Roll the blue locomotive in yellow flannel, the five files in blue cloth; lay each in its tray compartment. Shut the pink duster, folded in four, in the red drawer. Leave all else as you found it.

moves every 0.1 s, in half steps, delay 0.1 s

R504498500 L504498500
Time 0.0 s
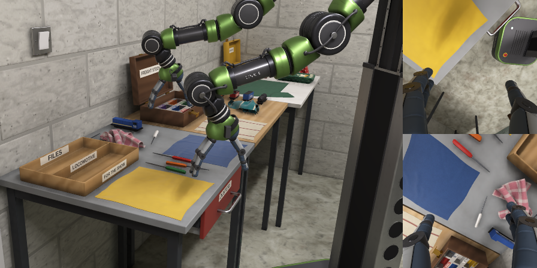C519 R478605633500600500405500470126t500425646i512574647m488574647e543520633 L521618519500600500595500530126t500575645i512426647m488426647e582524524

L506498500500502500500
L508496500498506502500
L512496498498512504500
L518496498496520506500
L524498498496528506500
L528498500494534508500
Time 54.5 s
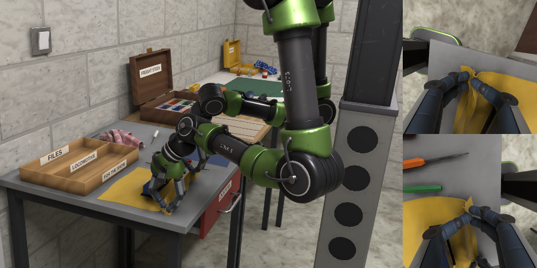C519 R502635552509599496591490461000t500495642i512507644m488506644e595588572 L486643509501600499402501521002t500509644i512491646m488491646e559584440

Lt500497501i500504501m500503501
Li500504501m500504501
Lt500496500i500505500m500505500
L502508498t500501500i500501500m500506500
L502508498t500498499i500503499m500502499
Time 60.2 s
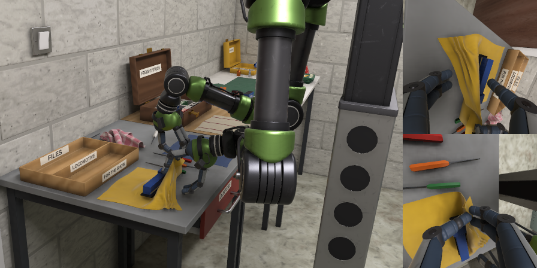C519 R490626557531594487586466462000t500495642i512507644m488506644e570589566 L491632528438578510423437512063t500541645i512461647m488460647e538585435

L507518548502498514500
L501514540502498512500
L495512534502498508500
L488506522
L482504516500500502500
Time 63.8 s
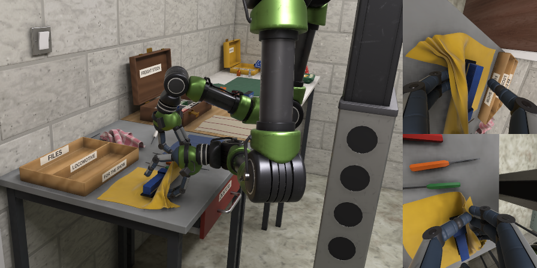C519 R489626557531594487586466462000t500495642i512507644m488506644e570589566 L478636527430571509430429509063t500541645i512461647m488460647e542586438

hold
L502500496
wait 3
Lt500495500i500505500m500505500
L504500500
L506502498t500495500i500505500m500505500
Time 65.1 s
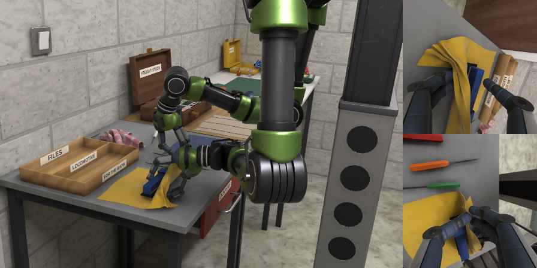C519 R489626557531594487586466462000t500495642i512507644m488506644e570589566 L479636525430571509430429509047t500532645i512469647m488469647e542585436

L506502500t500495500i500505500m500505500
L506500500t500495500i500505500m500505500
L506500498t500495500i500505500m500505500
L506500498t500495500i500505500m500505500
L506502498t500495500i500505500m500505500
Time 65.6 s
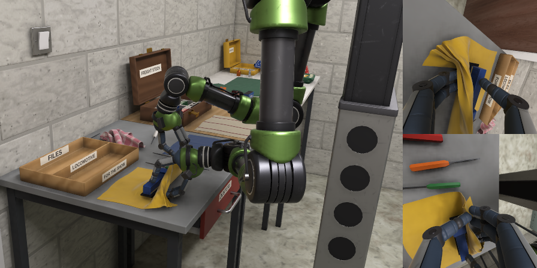C519 R489626557531594487586466462000t500495642i512507644m488506644e570589566 L480637525430571509430429509032t500525645i512476647m488476647e541585436

Lt500495500i500505500m500505500
L506502500t500495500i500505500m500505500
L506502500t500501500i500505500m500505500
L506504500t500501500i500505500m500505500
L506504500i500505500m500505500
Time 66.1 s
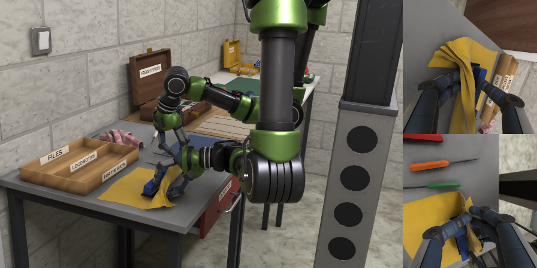C519 R490626557531594487586466462000t500495642i512507644m488506644e570589566 L481637525430571509430429509021t500521646i512483647m488483647e541585436

Li500505500m500505500
L506502500i500505500m500505500
L506504498i500505500m500505500
Li500506500m500505500
Li500506500m500505500
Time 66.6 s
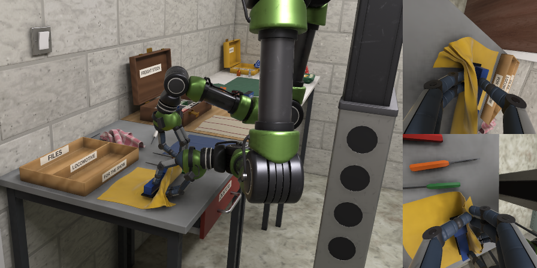C519 R490626557531594487586466462000t500495642i512507644m488506644e570589566 L482638525430571509430429509017t500524646i512490647m488490647e540585436

L502502500i500506500m500505500
L502502500i500506500m500505500
Li500505500m500506500
Lt500496499i500502499m500502499
Lt500491498i500504498m500504498
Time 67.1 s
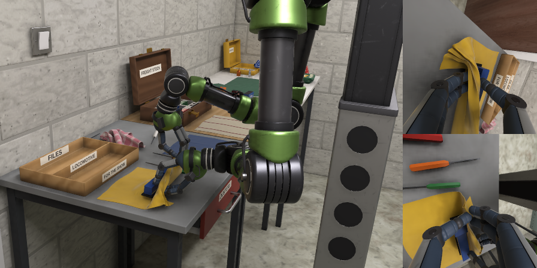C519 R490626557531594487586466462000t500495642i512507644m488506644e570589566 L482638525430570509430429509010t500524646i512498647m488497647e540585436

Li500504498
hold
Lt500493498
hold
Lt500493498i500501499m500502499
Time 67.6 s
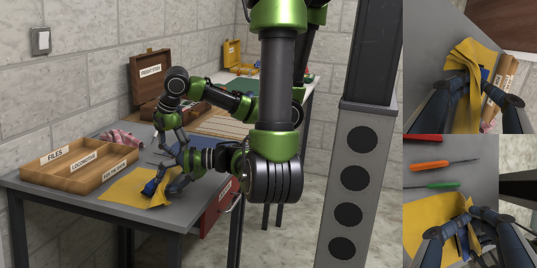C519 R490626557531594487586466462000t500495642i512507644m488506644e570589566 L482637525429570509430429509002t500520645i512502645m488500645e540585436

Lt500493498i500502499
Lt500493498m500503499
Lt500493498i500503499m500503499
Lt500493498i500504498m500504498
Lt500497499i500502499m500502499
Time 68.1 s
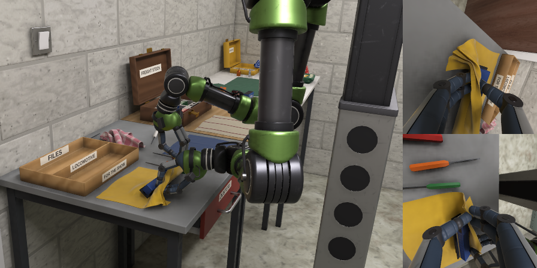C519 R490626557532594487586466462000t500495642i512507644m488506644e570589566 L482638525430571509430429509000t500515644i512502645m488502645e540585436

Lt500497499i500503499
hold
L500498500
L494496502t500496499
L488494504
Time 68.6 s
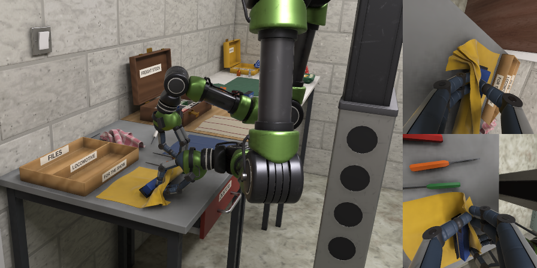C519 R490626557531594487586466462000t500495642i512507644m488506644e570589566 L482638525430571509430429509000t500515644i512502645m488502645e540585436

L484492504i500504498m500503499
L482490504t500495498
L484486504
L486484504
L490480504
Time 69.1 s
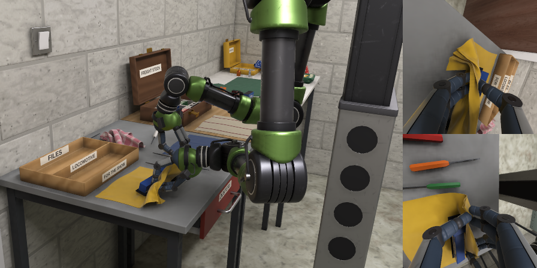C519 R489626557531594487586466462000t500495642i512507644m488506644e570589566 L478636526430571509430429509000t500515644i512502645m488502645e542586437

L492480504t500495498m500503499
L496482502t500494498i500505498
L500486502
Lm500504498
Lt500493498
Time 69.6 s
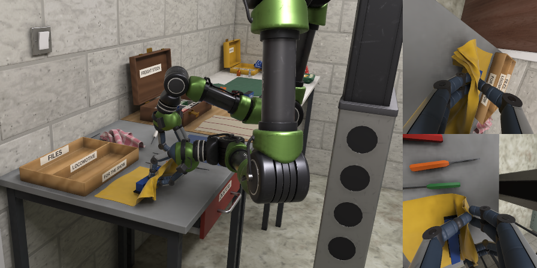C519 R489626557531594487586466462000t500495642i512507644m488506644e570589566 L476633527430571509430429509000t500515644i512502645m488502645e543586437

L502498498m500505498
Lt500493497i500506497
Lt500492497
Lm500506497
hold
Lt500491497i500507497
hold
Lt500491496i500507496
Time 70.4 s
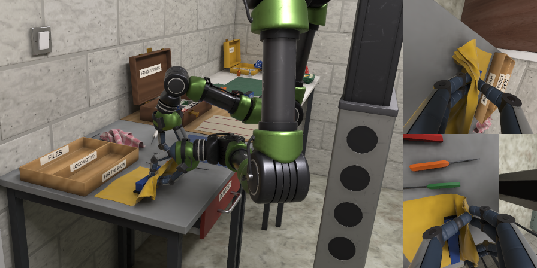C519 R489626557531594487586466462000t500495642i512507644m488506644e570589566 L476632526430571509430429509000t500514644i512502646m488502645e543586437

R500500500500500498500 L500498500498500498500t500490496m500507497
R498498502 L500496502498502494500i500508496
R494498504498498496500 L496494502498504488500m500508496
R490498506496498494500 L494492502498504482500
R484498508494496492500 L490490502496506476500t500490496
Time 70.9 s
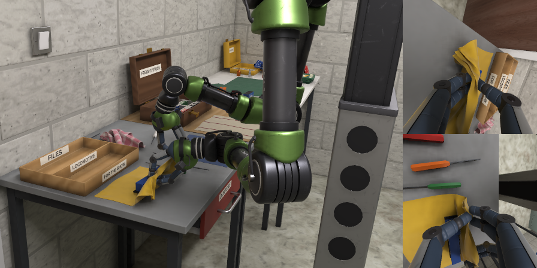C519 R489626558533593487586464463000t500495642i512507644m488506644e569589566 L476632527434574510427433511000t500514644i512502646m488503645e544586437

R482496508494496490500 L490488504494506472500
R482496510496496490500 L488488504494508470500t500489495i500509495
R482496510496498490500 L486488506494508468500
R482500510496498490500 L486488506494506468500t500488495m500509495
R484504508496498492500 L486490506494506468500
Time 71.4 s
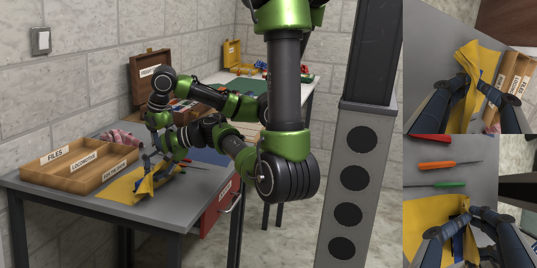C519 R485626560541590484584456466000t500495642i512507644m488506644e561588566 L473630528452587509414452517000t500514644i512502645m488503645e548586439

R484506508496498492500 L486492504494506468500
R486506508496500492500 L484496504494506468500
R486508508496500492500 L484496504492506468500
R486508508496500492500 L484496506492506468500
R486508506496500492500 L484496506492504468500
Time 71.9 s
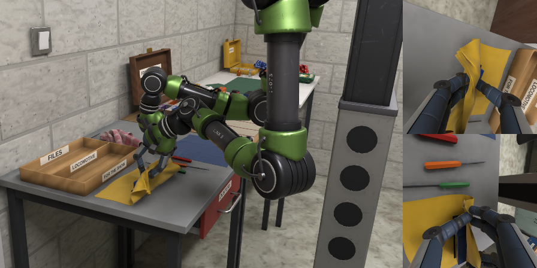C519 R481627562547587482581450469000t500495642i512507644m488506644e555586567 L470630529476597505406475523000t500514644i512502645m488503645e548588449

R486508506498500492500 L486498504492504468500
R490508506498500492500 L486498504492504468500
R490510506498500492500 L486498504492504468500
R492510504496500492500 L486500504492504468500
R492510504496500492500 L488500504490504468500
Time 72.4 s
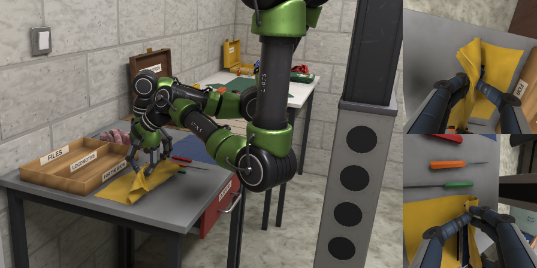C519 R478629563552583480577444470000t500495642i512507644m488506644e549585567 L467630530500600500404500527000t500514644i512502645m488503645e541590460

R492510504496500494500 L488502506490502470500
R492512504498500494500 L488502506490502470500
R492512504498500494500 L488502504490502468500
R492510502498500492500 L488500504490502468500
R494510502498500492500 L488500504492502470500
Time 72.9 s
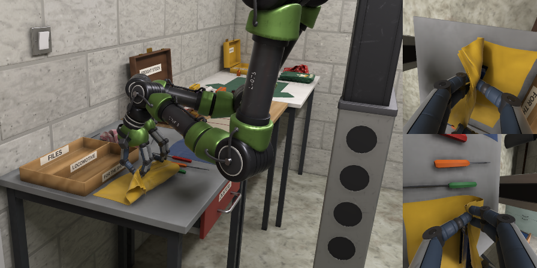C519 R476632564557579478574439471000t500495642i512507644m488506644e544583568 L465630531524597492407526528000t500514644i512502645m488503645e531589471

R496508502498500494500 L490500504494502474500
R496506502498500496500 L492500502494502480500
L496500500496500488500
R500502500 L500500500498500494500
hold
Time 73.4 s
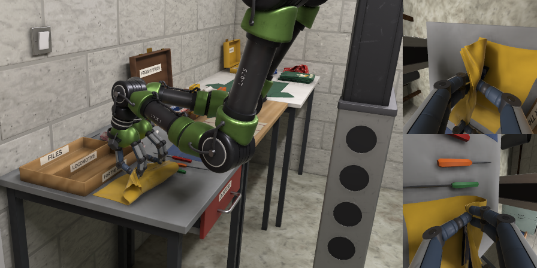C519 R475634564560576477571435472000t500495642i512507644m488506644e540581568 L463631531540591487413542527000t500514644i512502645m488503645e522587478

hold
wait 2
L498500500t500490495i500507496m500506496
R502500500 L496500500500500502500t500496498i500497499m500496499
L494500502502500504500t500503501i500484501m500484501
L492500502502500506500t500507502i500481502m500481502
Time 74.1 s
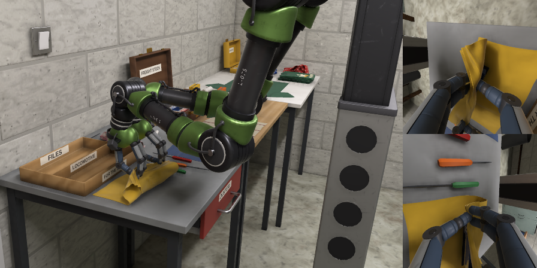C519 R475634564560576477571436472000t500495642i512507644m488506644e540581568 L463631531540591487413542527000t500513644i512502645m488502645e521587479

R502500500 L490500502502500506500t500508502i500481502m500480502
L490500504502500506500t500505501i500489501m500489501
L490500504502500506500i500495500m500495500
L490500504502500508500i500499500
R500500500 L490500504502500508500
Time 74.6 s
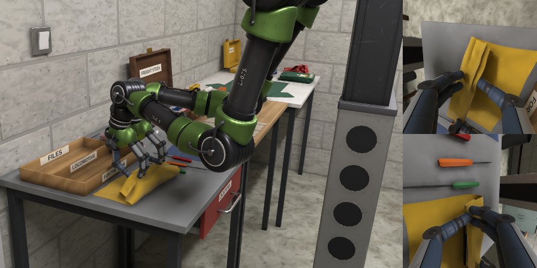C519 R475634564560576477571436472000t500495642i512507644m488506644e540581569 L460631532536593488412538528022t500520645i512481647m488481647e521587479

L490500504502500506500
L488502504502500506500
R502502500 L488502502502500508500
L488500502504500510500
R500502500 L488500504504500512500
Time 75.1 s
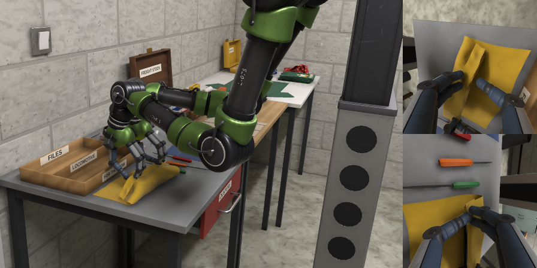C519 R475634564560576477571436472000t500495642i512507644m488506644e540581569 L457632533531594490410533528023t500520645i512481647m488481646e521587479

R500502500 L488500504506500514500
R498502500 L486500504506500516500
R498504500 L484502502504500514500
L484504502504500512500
R500504500 L484508504502500508500
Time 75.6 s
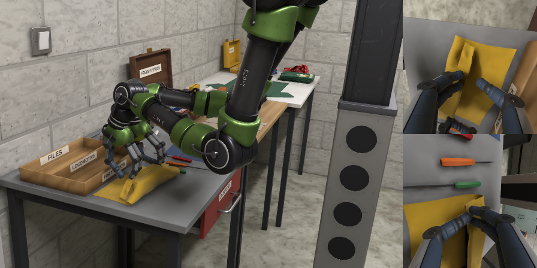C519 R474635565560576477571436472000t500495642i512507644m488506644e540581569 L454632534521597493407523529023t500520645i512481647m488481646e523588477

R500504500 L484508504502500506500
R500504502 L482508504
R500504502 L482506504
L484504502500500502500
R500502500 L488502502
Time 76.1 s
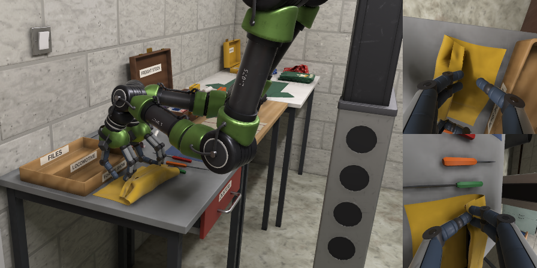C519 R474636565560576477571436472000t500495642i512507644m488506644e539581569 L449634535518598494406518530023t500520645i512481647m488481646e522587478

hold
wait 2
Rt500506498
Rt500502499i500498499m500499499
R500496500502500502500t500492502i500506501m500507501 L502496500
R500494500502500504500t500486503i500511502m500512502 L502492500
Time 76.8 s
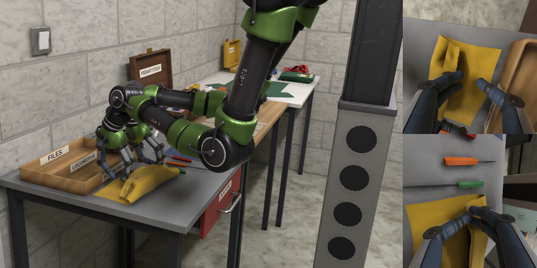C519 R473637565560576477571436472000t500495642i512507644m488507644e539581569 L448635535517598494406518530023t500520645i512481647m488481646e521587478

R500494500502500506500t500485504i500512503m500512503 L502490498
R502494500502500506500t500491503i500508502m500508502 L502490498
R502494500502502508500t500496501 L502492498
R502494500502502508500t500499500m500501500 L502492498
R502492500504500508500 L502488498
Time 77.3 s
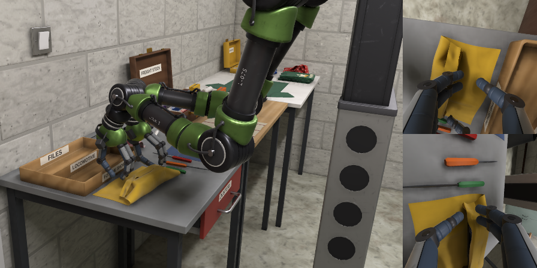C519 R473636565557579478574439471022t500480646i512518647m488519647e541582568 L448633535517598494406518530023t500520645i512481647m488481646e521587478

R500490500504500508500 L502486494502498502500
R500482500506500510500 L502480486502498506500
R500476500506502514500 L502476478502496508500
R502470500508502518500 L502470472502494510500
R504468502510504520500 L502466468504494510500
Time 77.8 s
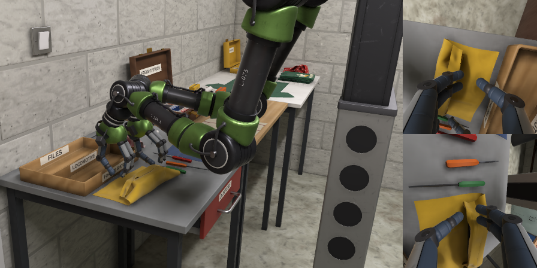C519 R473633565551584480578446469022t500480646i512519647m488519647e544583568 L448630533514599495405515529023t500520645i512481647m488481646e523588477

R502466500510504520500 L503466466504494512500
R504468498510504520500 L503466464504494512500
R510470488510502522500 L505470462502494510500
R518476480512502526500 L505476458502494508500
R523480466514504530500 L509482452
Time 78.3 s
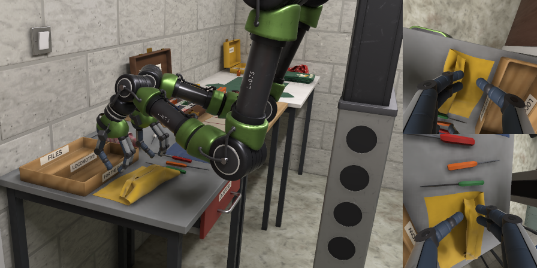C519 R473626565536592486584461463022t500480646i512519647m488519647e552586567 L448623526506600499403506524023t500520645i512481647m488481646e528589472

R529484458514504532500 L509486448500496504500
R533486451514504532500 L511490446500498504500
R533488451514504532500 L511492446500498504500
R533488451517506534500 L511492448500498504500
R533488451517506534500 L511490448500498504500
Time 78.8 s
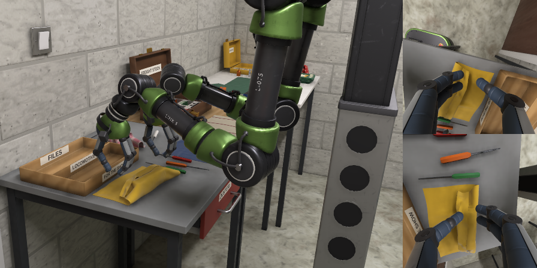C519 R478623556513599495590486458022t500480646i512519647m488519647e569589565 L450620515503600500402503522023t500520645i512481647m488481646e535590466

R533488453514504532500 L511490450500498504500
R529488456512504530500 L511492450
R523490464510502524500 L507494460500498502500
R518492476508502518500 L506496472
R510496486 L504496486
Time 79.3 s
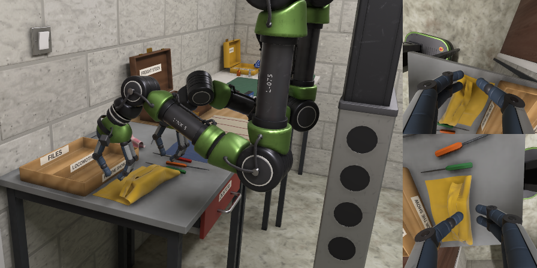C519 R484621547489599506588512454022t500480646i512519647m488519647e582590568 L452618504500600500402500521023t500520645i512481647m488481646e542590462

R506498494
hold
hold
hold
hold
hold
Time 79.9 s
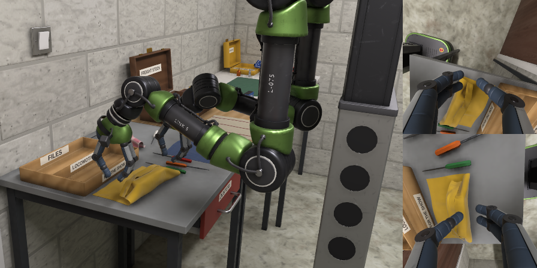C519 R485620545485599508587517454022t500480646i512519647m488519647e584590569 L452618502500600500402500520023t500520645i512481647m488481646e543590462

R504500500
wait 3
R502500502502500504500t500499500i500501500m500501500 L506500502502500506500t500501500i500499500
R502502506504500508500 L508502506504502512500
R504504510506500514500 L514506512506504520500
R506506514510500520500 L516508518508504528500
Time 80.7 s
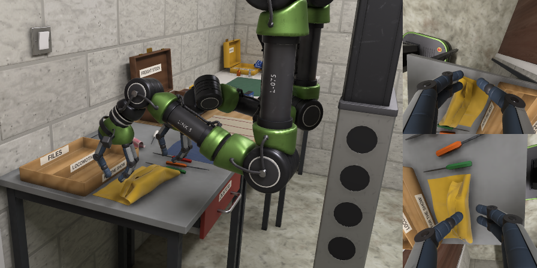C519 R485621546483598510587520454024t500479646i512519647m488520647e585590570 L453618503496600501402496521024t500521646i512480647m488481646e544589461

R506506518512500524500 L520512524508504532500
R506508520514500526500 L522514526511506536500
R506510522514498528500 L522514526511506538500
R506510522514498528500 L522514526513508538500
R506510520514500528500 L522514526513508538500
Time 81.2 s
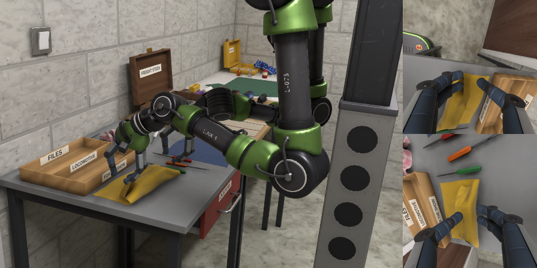C519 R486622550465592518581540458024t500479646i512520647m488520647e593588575 L456621508471595508407470523024t500521646i512480647m488481646e557587452

R506510520514500528500 L522516526511508538500
R506510520514500528500 L522518526511506538500
R506510522514500526500 L522516526511506536500
R504510522512500526500 L522516526511508536500
R504512520512500526500 L520518526511508534500
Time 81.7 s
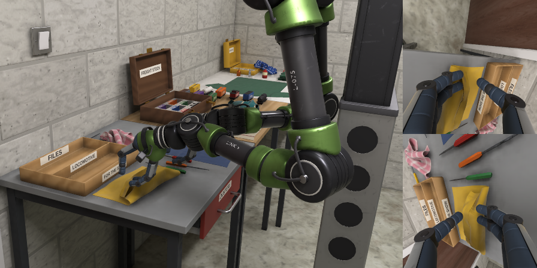C519 R487624555447580528571560463024t500479646i512520647m488520647e600586581 L460624514447583517421444524024t500521646i512480647m488481646e563583439

R502516518510500522500 L514520524510506530500
R500520516508500516500 L508522520508504522500
R496526514506500508500 L500526516506502514500
R492530510 L494530512
R490532508 L490532510
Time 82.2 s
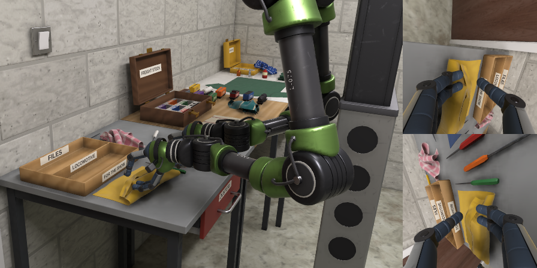C519 R486628559437571532563571467024t500479646i512520647m488520647e602585583 L462629518433571524433429523024t500521646i512480647m488481646e561582434

R490532506 L490530508
R492530506 L490528506
R492526506 L492526506
R492522506 L492520504
R492518504 L492516504
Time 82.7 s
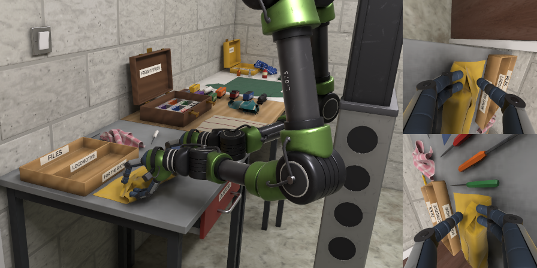C519 R484635561437571533563571467024t500479646i512520647m488520647e601586581 L459636520433570524433429523024t500521646i512480647m488481646e559583437

R494512502 L494510502
R496508502 L496506502
Lm500499501
Lm500498501
hold
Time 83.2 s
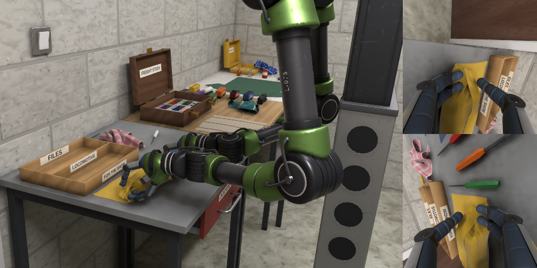C519 R483637561437571533563571467024t500479646i512520647m488520647e600587579 L458638521433570524433429523024t500521646i512480647m488481647e558584439

L500500500
Lm500499500
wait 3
R500498500 L500500500
hold
hold
R502496498 L502496500m500500499
R506492498 L506492498m500501499
R510486496 L510484496
R514480496t500497500i500503500m500503500 L512478494
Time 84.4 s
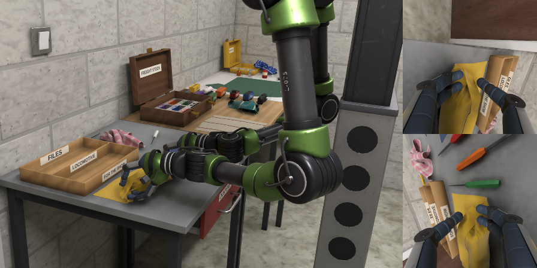C519 R483637561437571533563571467024t500479646i512520647m488520647e600587579 L458638521433570524433429523024t500521646i512480647m488480646e558584439

R514476492498500498500 L512474490498500498500
R512472490496500494500 L510474488496498494500m500500501
R504474484492500486500 L506474484494496484500
R494474480488502478500 L498472480494494476500
R488474476486502472500 L494472476492494468500
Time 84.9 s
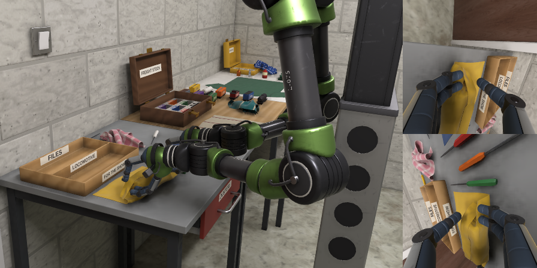C519 R485632559440574531565568466030t500476646i512522647m488522647e601586581 L460633518436573522430432524024t500521646i512480647m488480647e560583436

R484474474482502468500 L490472476489494464500
R482474472481500466500 L490474478487494462500
R482476470479500464500 L490474478487494460500
R482478470479500464500 L490476478487494460500
R480480472479500464500 L488478478487494462500t500504500i500496500m500496500
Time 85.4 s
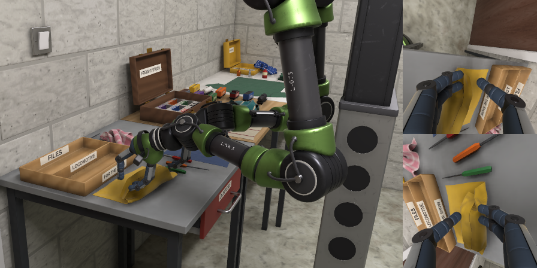C519 R482627553460589521578545458030t500476646i512523647m488523647e594588575 L459627513456589513414455523024t500521646i512480647m488480647e561584443

R476482474479500464500 L486482480489496466500t500508500i500492500m500492500
R472488476479500464500 L484486484490496470500
R470492478479500462500 L480490486492496474500
R466496479479500462500 L478494486494496478500
R466498481479500464500 L476494486496498480500
